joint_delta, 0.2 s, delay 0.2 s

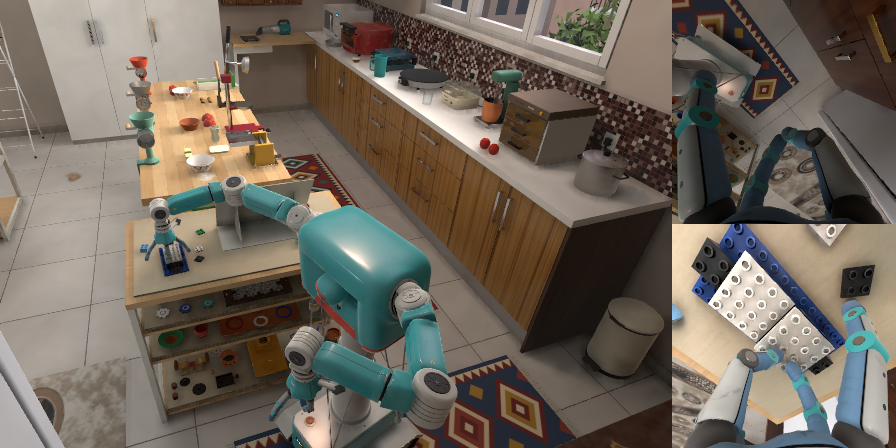R joints 54 88 -61 61 -79 79 88, 432 -678 66, 2 -1 -100, 22 98 -1, 8, tips 0 -10 123, 79 0 120, 0 11 123, -80 0 119. L joints 84 72 -59 114 -78 98 140, 420 274 199, 0 1 -100, 20 98 1, 0, tips 0 6 122, 87 0 116, 0 -5 122, -86 0 116. Torso joints 341. Base. Camera 797 830 1202, -52 -64 -56, -79 61 4

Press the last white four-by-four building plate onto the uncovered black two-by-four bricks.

R495496499497501493504492t500505497i500500500m500491496r500500500 Lt500498498i499500500m500502498r500500500 B500500500
